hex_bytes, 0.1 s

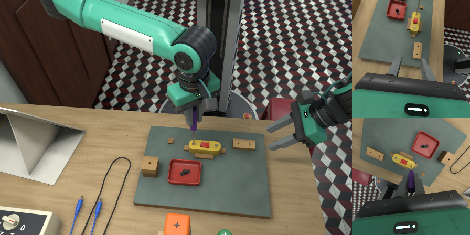R 20 544 450, 0 100 0, -88 0 -48, 16. L 222 599 427, -66 75 8, 12 0 99, 46. Camera 700, -3 77 64, 100 4 0

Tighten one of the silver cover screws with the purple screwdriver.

7FE8087FE80480AADEFF580080080080080080093D
